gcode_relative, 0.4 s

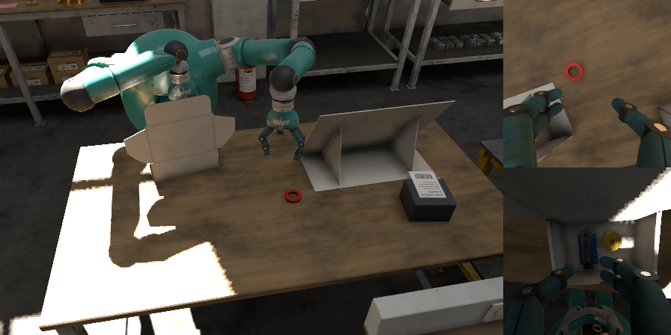R 364 -11 146, 12 0 -99, -2 -100 -1, 36, tips 0 -27 146, 12 26 147, -12 27 147. L 619 219 146, 12 -2 -99, -53 -85 -5, 72, tips 0 46 145, 12 -44 146, -12 -44 146. Base. Camera 1463 -188 902, -71 26 -66, 35 94 0

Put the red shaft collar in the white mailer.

T1 G91 G1 X-0.3 Y0.1 Z2.8 A0.0 B0.0 C0.0 S36.3
T2 G91 G1 X49.6 Y12.8 Z-46.1 A2.1 B6.1 C-6.8 S72.6
